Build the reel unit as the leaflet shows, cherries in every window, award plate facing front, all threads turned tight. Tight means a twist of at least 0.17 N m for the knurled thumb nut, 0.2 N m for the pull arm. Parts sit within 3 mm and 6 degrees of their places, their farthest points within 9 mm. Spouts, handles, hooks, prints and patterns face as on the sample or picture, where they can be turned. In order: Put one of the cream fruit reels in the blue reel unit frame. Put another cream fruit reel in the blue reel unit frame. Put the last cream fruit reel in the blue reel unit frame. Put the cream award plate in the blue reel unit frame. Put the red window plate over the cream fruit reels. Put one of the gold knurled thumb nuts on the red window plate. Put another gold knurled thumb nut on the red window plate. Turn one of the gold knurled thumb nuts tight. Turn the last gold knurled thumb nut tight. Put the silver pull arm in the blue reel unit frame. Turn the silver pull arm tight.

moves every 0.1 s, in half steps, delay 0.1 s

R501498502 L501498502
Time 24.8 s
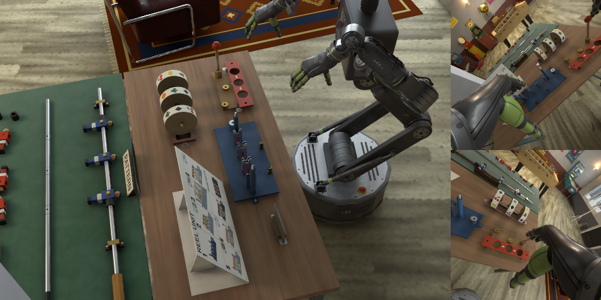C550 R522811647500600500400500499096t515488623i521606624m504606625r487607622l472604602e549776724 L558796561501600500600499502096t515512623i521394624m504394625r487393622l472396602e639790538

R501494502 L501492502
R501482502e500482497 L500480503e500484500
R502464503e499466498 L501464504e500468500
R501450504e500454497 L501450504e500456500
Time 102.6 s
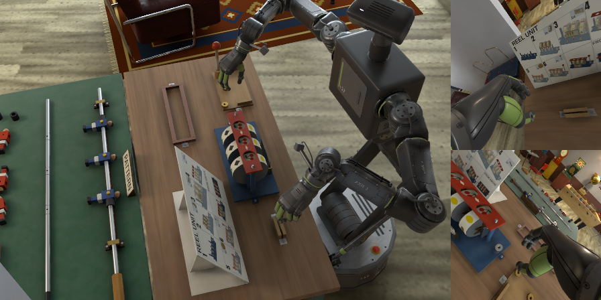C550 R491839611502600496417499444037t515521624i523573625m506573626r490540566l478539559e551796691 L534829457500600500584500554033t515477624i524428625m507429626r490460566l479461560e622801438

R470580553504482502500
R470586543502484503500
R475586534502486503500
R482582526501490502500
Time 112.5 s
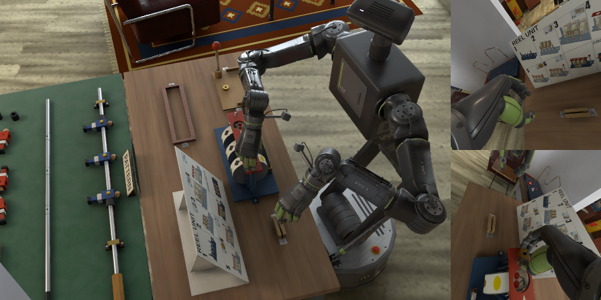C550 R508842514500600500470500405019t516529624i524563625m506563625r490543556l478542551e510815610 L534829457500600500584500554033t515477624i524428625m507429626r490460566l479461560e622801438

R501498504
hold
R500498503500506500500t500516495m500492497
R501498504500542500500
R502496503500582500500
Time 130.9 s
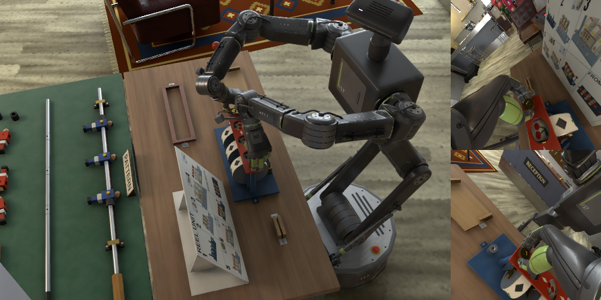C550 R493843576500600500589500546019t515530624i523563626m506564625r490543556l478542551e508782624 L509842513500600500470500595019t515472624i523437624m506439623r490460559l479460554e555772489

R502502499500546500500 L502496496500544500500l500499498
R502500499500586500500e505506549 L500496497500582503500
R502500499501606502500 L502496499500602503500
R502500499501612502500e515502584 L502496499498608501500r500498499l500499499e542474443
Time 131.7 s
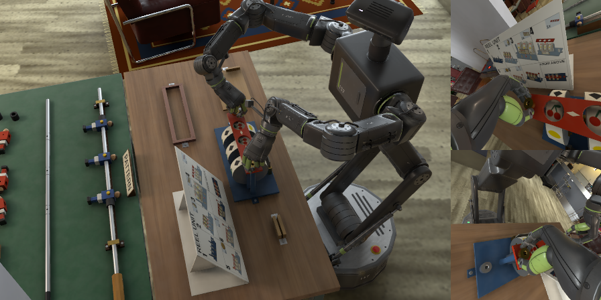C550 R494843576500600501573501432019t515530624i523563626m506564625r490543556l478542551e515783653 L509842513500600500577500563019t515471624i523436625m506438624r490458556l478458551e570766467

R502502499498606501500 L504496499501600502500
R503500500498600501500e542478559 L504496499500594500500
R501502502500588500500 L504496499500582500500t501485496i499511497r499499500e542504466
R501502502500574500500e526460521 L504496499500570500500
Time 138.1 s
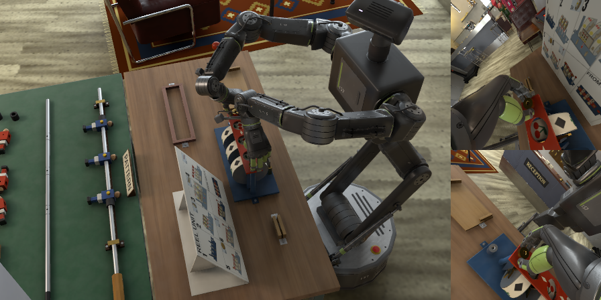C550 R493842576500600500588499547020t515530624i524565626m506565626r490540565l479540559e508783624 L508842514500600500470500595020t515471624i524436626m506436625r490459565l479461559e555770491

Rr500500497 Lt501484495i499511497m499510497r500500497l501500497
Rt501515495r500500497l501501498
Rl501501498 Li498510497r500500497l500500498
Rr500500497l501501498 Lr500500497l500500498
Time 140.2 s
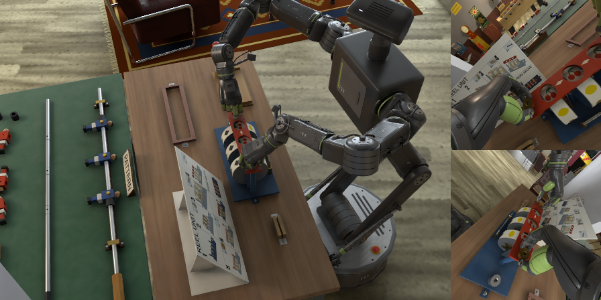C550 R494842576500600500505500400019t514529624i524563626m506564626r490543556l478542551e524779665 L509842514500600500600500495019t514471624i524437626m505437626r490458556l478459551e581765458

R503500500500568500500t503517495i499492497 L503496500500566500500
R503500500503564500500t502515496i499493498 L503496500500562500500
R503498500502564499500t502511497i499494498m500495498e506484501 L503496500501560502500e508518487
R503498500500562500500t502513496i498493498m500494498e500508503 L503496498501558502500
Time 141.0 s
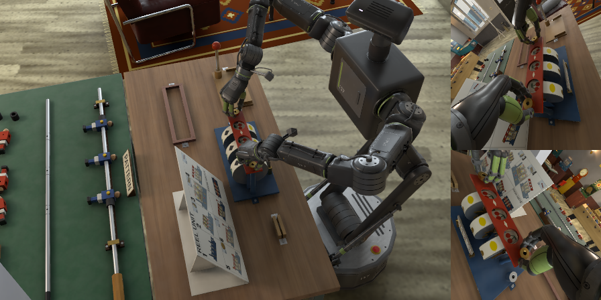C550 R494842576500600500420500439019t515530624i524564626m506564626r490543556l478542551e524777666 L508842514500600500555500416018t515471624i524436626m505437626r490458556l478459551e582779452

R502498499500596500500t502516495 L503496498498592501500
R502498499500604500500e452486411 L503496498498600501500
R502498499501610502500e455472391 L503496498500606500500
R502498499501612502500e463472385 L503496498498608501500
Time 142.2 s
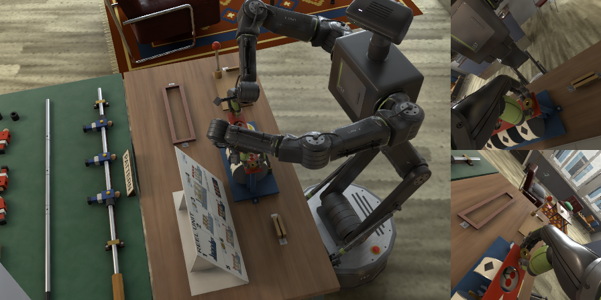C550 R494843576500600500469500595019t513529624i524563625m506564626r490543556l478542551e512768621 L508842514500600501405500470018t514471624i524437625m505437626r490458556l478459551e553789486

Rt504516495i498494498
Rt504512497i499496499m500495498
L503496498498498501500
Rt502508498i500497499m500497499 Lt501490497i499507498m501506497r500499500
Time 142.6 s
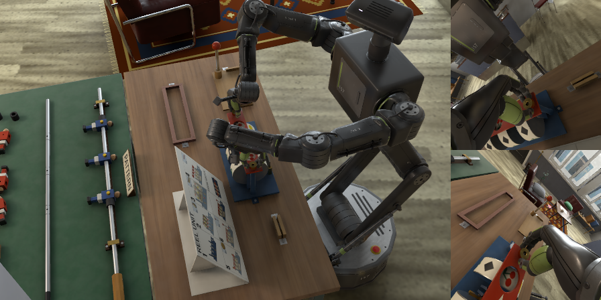C550 R494843576500600500469500595020t514529624i524563625m506564626r490543556l478542551e512768621 L508842514500600500405500470018t514471624i524437625m505437626r490458556l478459551e553789486

Rt500502500i500499500m500499500 L503496498498496501500t500498500i500502500m500502500r500499500
R502496499500496500500t499499500i500501500m500501500 L502498499500494500500t500501500i500498500m500499500r500501500
Rt500497500i500503500m500503500 L502498499500494500500t500503500i500496500m499497500r500501500
R503498500500482500500t500494500i500507500m500508500r500499501l500500501 L503498498500482500500t501506499i500493499m500492499r500501501l500500501
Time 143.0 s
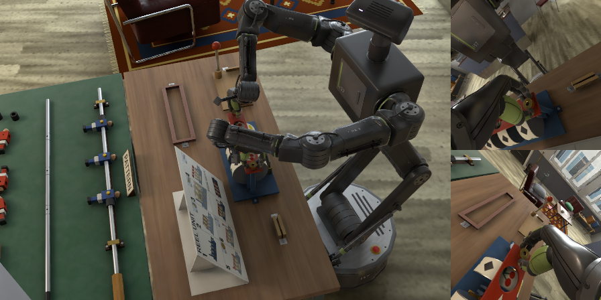C550 R494842576500600500468500595023t513527624i524565625m506566626r490543556l478542551e512767621 L508842514500600500405500467023t514473624i524434626m505435627r490458556l478459551e553789486

R503498500500444500500t501493500i499507500m500508499r500498504e506486525 L504498499500446500500t501508500i499492500m500490499r500501504l500501504
R504498502500410500500t501496500m500505499l501498505 L504498499500412500500t501504500i500495500m501493499l500501503e533504435
R506498501500394500500r500498506l500499503 L506496498500396500500m501498499r500501506l501502505
R506498501500392500500r500500504l501498505e516496581 L504496499501394502500m501501500l501500503e559496413
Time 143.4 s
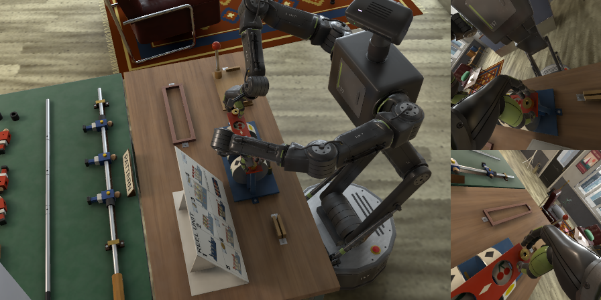C550 R493843576500600500428500570036t514521624i523571625m506573625r490541559l478540554e513765626 L508842513500600499429499430037t515479624i524428626m506426625r490459560l478460554e556790478

R503498500500392500500m500499500r500500503l501499504 L504496502501394502500r500501503l500500503
R503498500500392500500r500500502l501499504e527512602 L503496500503394500500m500501500r500500502l500500502e569486423
R502498503499390498500r500500502 L501496502503392500500r500500502
R502498503499394498500r500500502e539528601 L502498503503396500500r500499503l501501502
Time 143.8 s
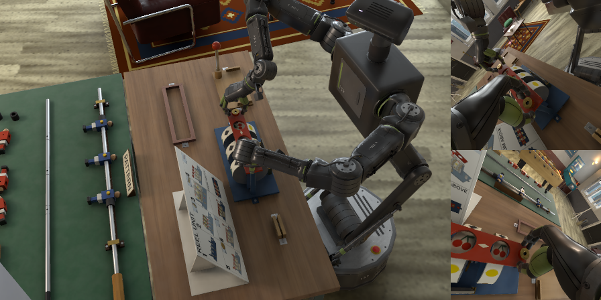C550 R494842576500600500401500486035t514521624i523572625m506572625r490541564l479539559e520767652 L508842513500600499509499400035t515478624i524428625m506428625r490460564l478460558e574786457

R502498503500404500500r500500502 L504498502503406500500r500500502
R501498502500412500500 L503498500501414502500e538446484
R500500500499424498500 L502498503501426502500e524428502
R500498500499436498500 L502496503503438500500
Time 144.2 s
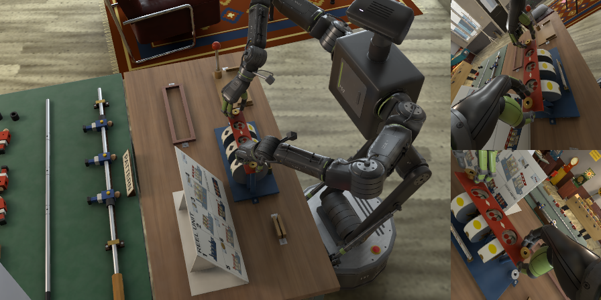C550 R494842576500600501430501429035t514521624i523572625m506572625r490541566l479539560e526771665 L508842513500600499566500425035t515478624i524428625m506428625r491460566l479461559e583775453

R500498500500442500500 L502498503503444500500e503426528
R500498500500444500500e500524510 L503498500500446500500e498430534
R501498502500442500500e494542509 L504498502500444500500e494458525
R503498500498440501500e489550506 L504498502502444499500e490498507
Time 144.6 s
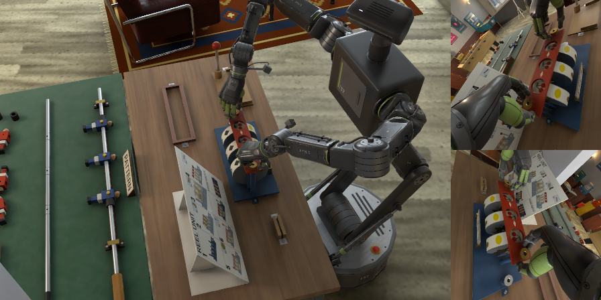C550 R494842576500600501465501406035t514521624i523572625m506572625r490541566l479539560e527776668 L509842514500600499590500457035t515478624i524428625m506428625r491460566l479461559e584762458

R503498498497440500500e485552496 L502498499502442499500e488524497
R503498498500438500500e480552487 L500498497500438500500e480534497
R502498499500422500500e470550470 L500498497501424502500
R503498500500404500500 L501498502501410502500
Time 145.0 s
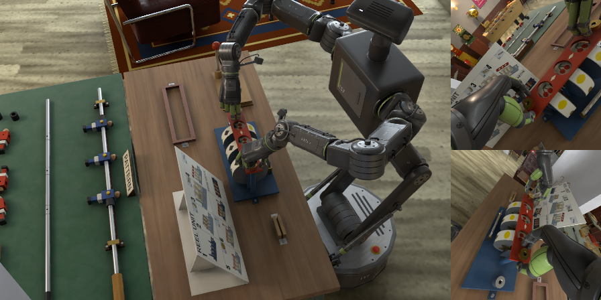C550 R494842576500600500513500401035t514521624i523572625m506572625r490541566l479539560e522787666 L509842514500600500600500504035t515478624i524428625m506428625r491460566l479461559e580766459

R503498500500394500500 L501498504500400500500
R502498499498390501500 L502498503502394499500e434490575
R500498500498390501500 L503498500502394499500
R502496499500390500500e462496401 L503498500502394499500e442502579
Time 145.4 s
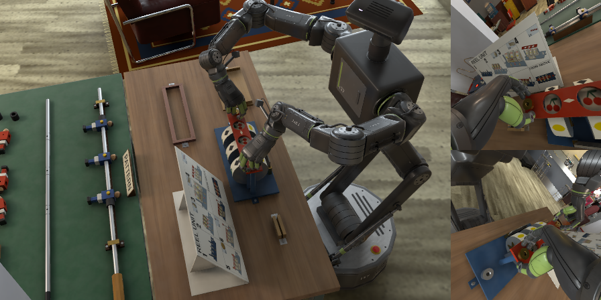C550 R493843577500600499580500439035t514521624i523572625m506572625r490541566l479539560e513791650 L508842514499600500571500571035t515478624i524428625m506428625r491460566l479461559e567765472

R503496498501390502500e467482397 L504500499502394499500
R502496499501392502500 L504500499500394497500
R502496499501392502500e485482411 L504500502500396497500e459518569
R502498499501396502500t501504500i500496500m500496500e493462420 L504500502502400499500t500496500i499505500m500505500
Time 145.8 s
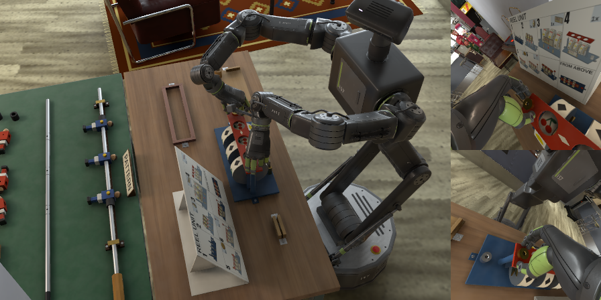C550 R494843576501600499599499515035t514521624i523572625m506572625r490541566l479539560e508788631 L508842514500600500500500600035t515478624i524428625m506428625r491460566l479461559e557767487

R502496499502430503500t501512500i500488500m500489500e499458446 L503496500500434500500t500489500i499513500m500512500
R503496500502472503500m500489500 L504496499500474500500
R503498500501494502500t500501500i500499500m500499500 L503498498500494500500t500492501i500503500m500502500
R501498502500498500500t500504498i499499498m500500498r500500499l500500499 Lt500499499i500501498m500500498
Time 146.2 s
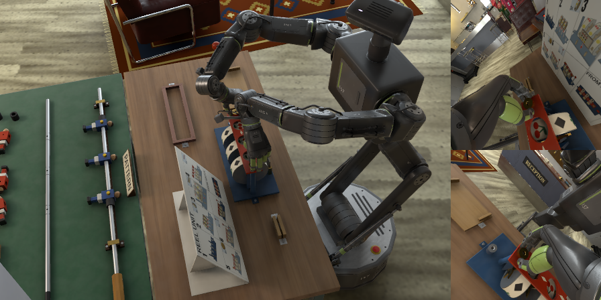C550 R494842576500600500589500546021t515528625i524565626m506564626r490541566l479539560e508783625 L508842514500600500470500595021t515472625i524436626m506436626r491460566l479461559e555769491

Rt501511496i499496497m500497497r500500497l501500497 L501500502500500500500t501492497i499504498m500503498r500500497l500500498
Rt501515495i499493497m500494497 Lt501487495i499508497m499507497
Rt502513496i499493498r500500497 Lr500500497l501500497
Rt502513497i499492499m500493498r500500497l501500497 Lt501486496i499510497m500509497r500500497
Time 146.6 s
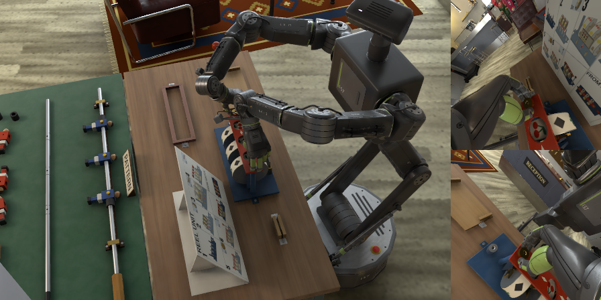C550 R493843576500600500589500546020t515530623i523565625m506565624r490541563l479539557e508783624 L508842514500600500469500595019t515470624i524435625m506435625r491460564l479461558e555770491

Ll501499497
Ri499492498r500500497 Lr500500497
Rt501514496r500501497l500500498 Li498509498r499500497l500500498
Ll500500498
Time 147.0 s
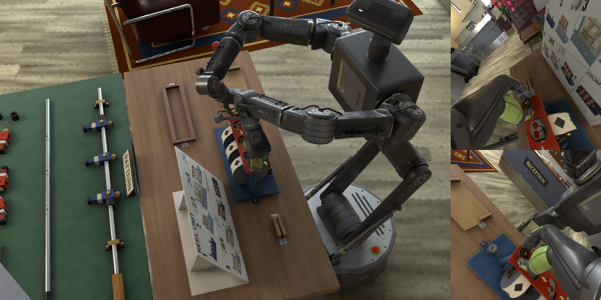C550 R493842576500600500589500546020t515530624i523565625m507565625r490540560l479539554e508783624 L508842514500600500469500595019t515470624i525436625m507436625r491460560l480460555e555770491

Lt502486496r500499497l500500498
R503496500t502514496r500501498l500501499
hold
Lr499499499l500499499
R503496500501520502500r500501499l500501499 L503498500500520500500
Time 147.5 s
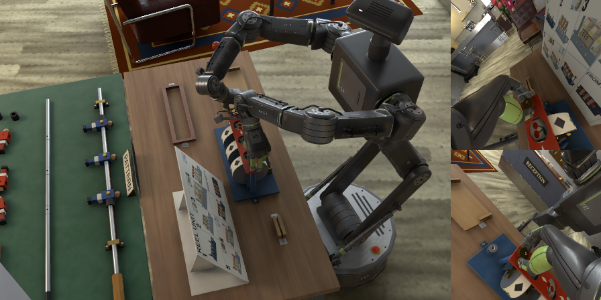C550 R493842576500600500589500546020t515530624i523565625m507565625r490542557l479540552e508783624 L508842514500600500469500595019t515470624i524436626m507436625r491459557l479460552e555770491

R503498500501562502500 L503498500500560500500
R504498502500596500500e506508558 L503498500500592500500r500499499l500499499
R504498502498608501500 L503498500500604503500e537470447
R503498500498610501500 L503498500500606503500
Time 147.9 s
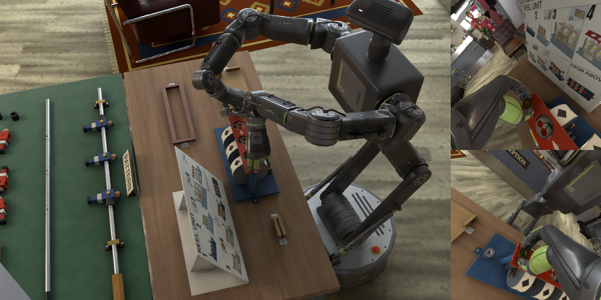C550 R493842576500600500600500508020t515529624i523564625m507565625r490543556l478541551e509784631 L508842514500600500507500600019t515470624i524436625m507436625r490459557l478459551e558766486

R504498499500610500500e528496590 L503496500498606501500
R504498499499612498500 L502496499500606500500e555496426
R506498501498612501500 L502498499500606500500
R506498501498608501500 L502496499500604503500e560512427
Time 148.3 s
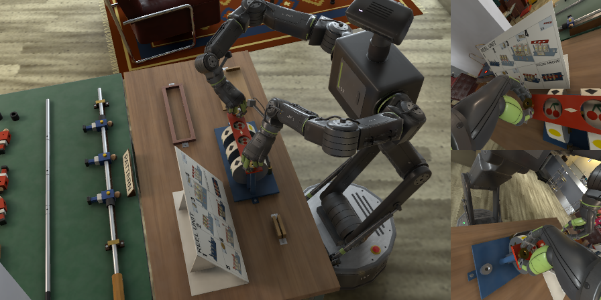C550 R493842576500600501567501426020t515530624i523564625m507565625r490543556l478541551e517782655 L509842514501600500582500557019t515470624i524437625m507436625r490458556l478458551e571763468

R504498499500602500500 L502496499500598503500
R504498499500594500500e538472547 L502498499498592501500e549510453
R504500499498582501500 L503498500500578500500e535500473
R503498500501570502500e521458512 L503498500500566500500t502484495m499506498r500499500
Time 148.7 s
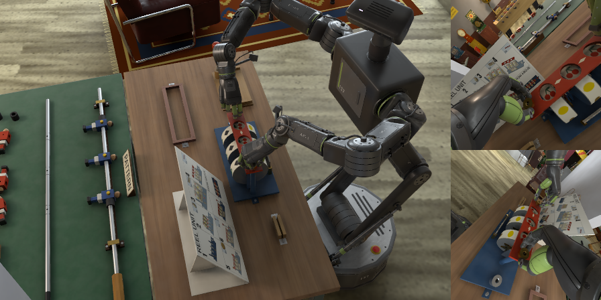C550 R494842576500600501508501400020t514530624i523564625m507565625r490543556l478541551e523779665 L509842514500600499600500498019t515471624i524437625m506436625r490458556l478458551e580765459

R503498500501564502500t504514496i499494499m499493498l500501499 L503498500500562500500
R504500499501562502500e507482502 L502496499501560502500e509516486
R504500499500562500500e500508503 L502496499501560502500
R503500500500562500500e493522500 L502496499500560503500
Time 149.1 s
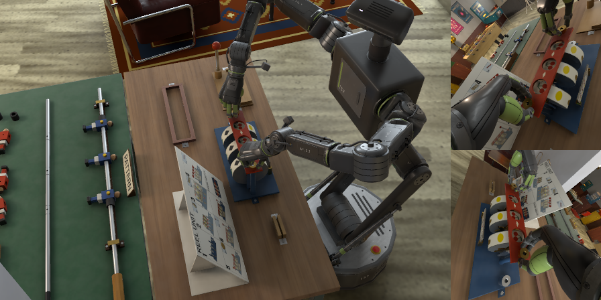C550 R494842576500600500455500411020t515530624i523564625m506565625r490543556l478542551e527773668 L509842514500600500586500448019t516470624i524436626m506436625r490457556l478458551e584768454

R503500500500564500500e486528495 L502496499498562501500
R503500500500574500500e476534481 L502498499498570501500
R502500499501584502500e463530461 L502498499500580500500
R502500499501594502500 L503498498500590500500t500485495
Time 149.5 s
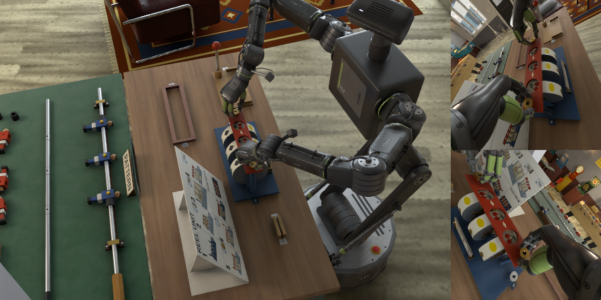C550 R494842576500600500418500443020t516530624i523565625m506565625r490543556l478542551e523780664 L508843514500600500552500414019t516470624i524436626m506436625r490457556l478458551e580781453

R502500499500602500500 L503498498500600500500
R502498499500608500500e452478393 L502498499498606501500e427532563
R502498499503612500500e459470383 L503498500498608501500
R500498500503612500500e469478386 L503498500497608500500
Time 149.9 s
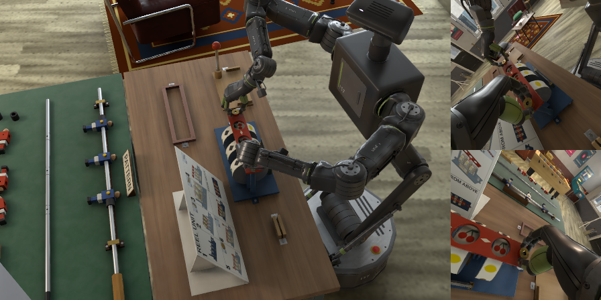C550 R494842576500600499401500515020t516530624i523565625m506564625r490543556l478542551e513776644 L508842514499600500482500402019t516469624i524436626m506436625r490457556l478458551e567789463

R500498500503612500500t501514496m500494498e484464392 L503498500497608500500
R501498502502612499500e497450397 L503498500497608500500
R501498502500612500500e506454408 L504500499497608500500
R501498502500588500500e508468434 L506498501497584500500
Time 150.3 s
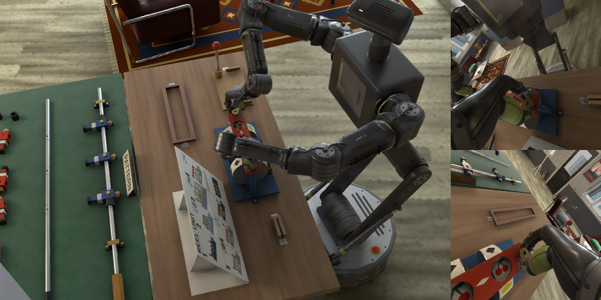C550 R494842576500600500435500576020t515529624i523564625m506564625r490543556l478542551e512770628 L508842514499600501423500436018t515469623i524436626m505436625r490457556l478458551e557790477

R503496500502544499500 L504498502497542500500
R503496500
R503498500500502500500 L504498499
Rt502510498i500497499m500497499r499501499
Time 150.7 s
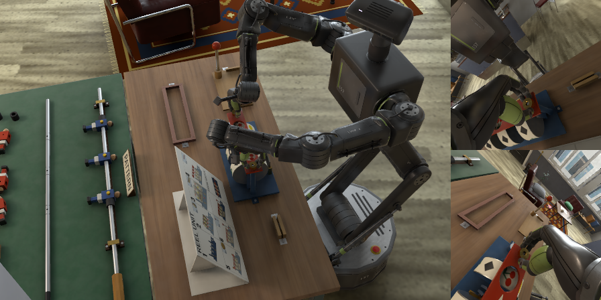C550 R494842576500600500469500595020t514529624i523564625m506564625r490543556l478542551e513765620 L508842514500600500405500469019t514470623i524437626m505436625r490457556l478458551e553789486

hold
Rt501505498i500498499m500498499 Lt500492498i499504499m500503499
R503498500500498500500t500501500i499500500m500499500r501499501 L503498500500498500500t500501500i500501500m500501500
R503498500500496500500t500498500i499502500m500502500 L503498500500496500500t500502500i500498500m500498500
R503498500500494500500t500496500i500504500m500504500 L503498500500496500500t500504500i500496500m500496500
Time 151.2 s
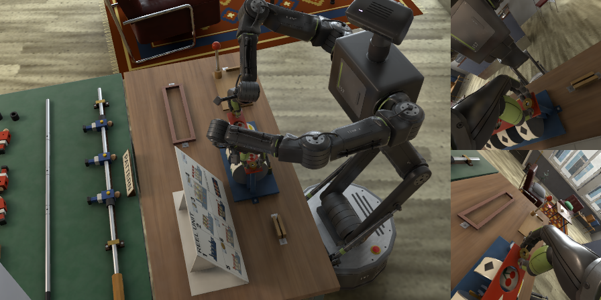C550 R494842576500600500469500595022t514528624i523565625m506565625r490543556l478542550e513765620 L508842514500600500405500468021t514472624i524436626m505435626r490457556l478458551e553789486

R503498500502472499500t500494500i500507500m500507500r500499502l500499501 L503498500500474500500t500507500i500491500m500492500r500501502l500501501
R503498500502432499500t501494500r499500504l500499503 L503498500500434500500r500503503l501503503
R503498500500402500500t501497500i500504500r499499503l501498506e511484554 L503498498500404500500t501503501i500496500m501496500r500502506l500502505e539502425
R504498499500392500500r500499506l500499504 L506496498500394500500r500501504
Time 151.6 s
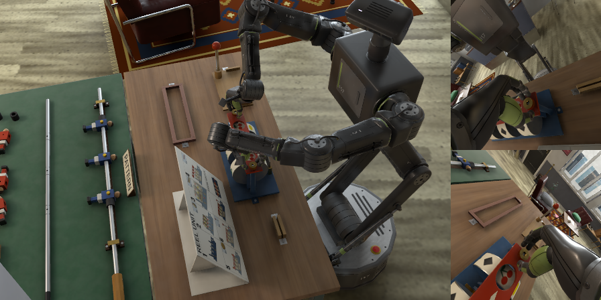C550 R493843576500600500438500579035t515522624i523571625m506572625r490542559l478541552e514763627 L508843514500600500420500440035t514478624i524427626m505428626r490460558l479460553e557790477

R506498501500392500500e517496585 L506496498501394502500r500500503l500500502e562494413
R504498502499392498500r500499505l500500502 L503496500501394502500r500500502l501500502
R503498500499392498500r500500502 L503496500501394502500r500500502
R501498502500392500500r500500502e530546613 L501498502503394500500r500500502e570474437
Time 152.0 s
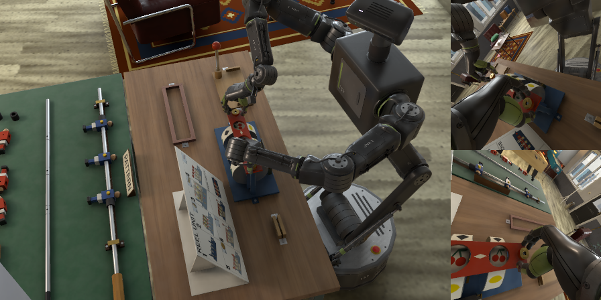C550 R494842576500600500402500520036t515521624i523572625m506572625r490541564l478540556e517763641 L508843513500600499476499403035t515478625i524428626m506428625r490460562l478461556e567789463

R501498502500398500500r500500501l501500502 L503498500503400500500t500501500r500500502l500500502
R501498502499408498500 L503496500501410502500r500500502
R501498502499416498500e529520556 L502498503501418502500l500500502e534442489
R501498502499426498500l500499501 L502498503503428500500e520424507
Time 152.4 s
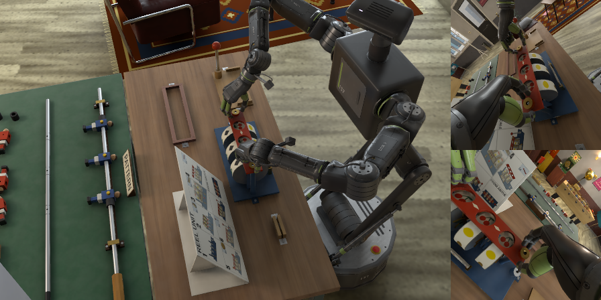C550 R494842576500600501419501441036t515521624i523572625m506572625r490540566l479540559e525772665 L508843514500600499553499415036t515478625i524428626m506428625r490460565l479461559e582778452

R498498501500436500500 L503496500503440500500
R500498500500442500500 L503498500500446500500
R501498502500444500500e498530511 L503498500500446500500e496442531
R503498500498442501500e493546508 L502498503502444499500e493470520
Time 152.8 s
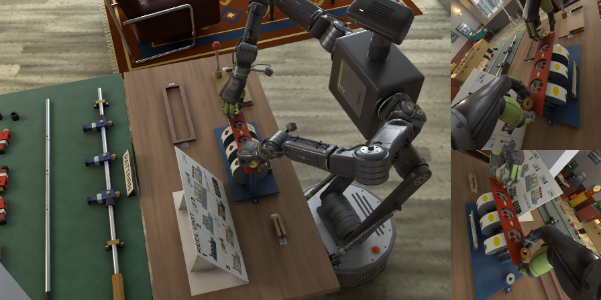C550 R494842576500600501450501414036t515521624i523572625m506572625r490540566l479539559e527774667 L509843513500600500582500442036t515479625i524428626m506428625r490460566l479461559e584766456

R503498500497440500500e488552501 L502498503502442499500e489504506
R503498498499440498500e484550492 L502498499500442500500e486528495
R503498498500434500500e476552481 L500498497500436500500e478530501
R502498499501416502500 L500498497500420500500
